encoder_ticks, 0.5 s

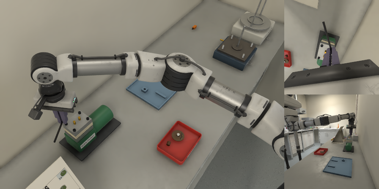R joints 4 96 -83 53 91 -100 -68, 856 255 171, 0 -1 -100, 89 46 0, 4. Torso joints 611. Base. Camera 379 533 866, 36 -55 -75, -82 -57 3
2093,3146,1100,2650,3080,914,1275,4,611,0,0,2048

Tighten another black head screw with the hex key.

2092,3149,1085,2649,3094,922,1220,0,612,0,0,2048
